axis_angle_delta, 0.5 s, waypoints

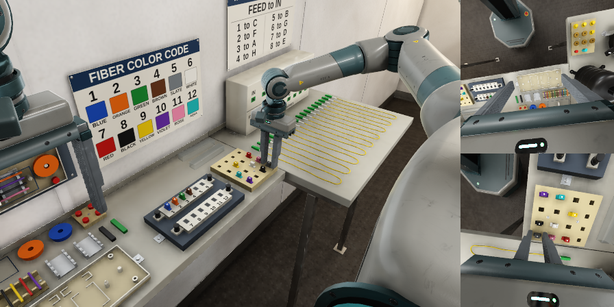R 539 -381 37, 0 0 -100, 100 2 0, 27. L 453 259 317, 0 0 -100, 0 100 0, 128. Base. Camera 98 319 627, 54 -63 -56, -76 -65 0

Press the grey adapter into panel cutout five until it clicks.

right position: 0.0 0.0 -0.2; gripper: 0.1
left position: 0.0 0.0 0.0; rotation: -0.39 -0.92 0.04 0.1
base: 0.0 0.0 0.0
